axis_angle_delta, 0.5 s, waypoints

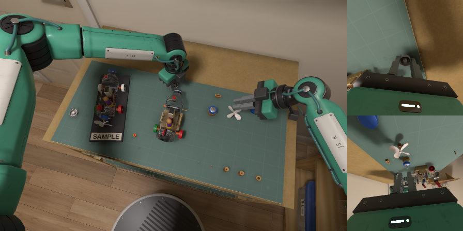R 650 59 108, -25 67 -70, -94 -35 0, 12. L 633 308 23, 0 0 -100, 99 -17 0, 29. Base. Camera 306 61 700, 29 24 -93, 58 -82 -3

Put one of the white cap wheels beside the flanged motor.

right position: 0.0 0.0 0.0
left position: -1.2 -2.5 7.4; gripper: 0.0
base: 0.0 0.0 0.0
